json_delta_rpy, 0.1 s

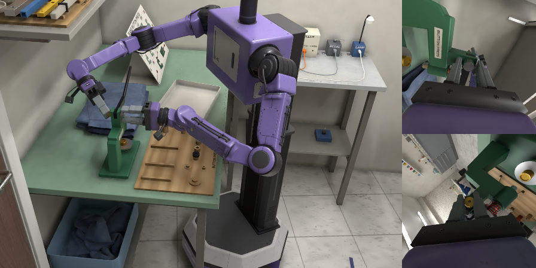R 578 -33 209, -25 86 -44, -29 -50 -82, 23. L 518 4 209, 87 -49 0, 4 7 100, 34. Base. Camera 816 1255 1027, -35 -74 -58, -91 41 3

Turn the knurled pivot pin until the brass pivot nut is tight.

{"right": {"grip": 0.00}, "left": {"grip": 0.16}}
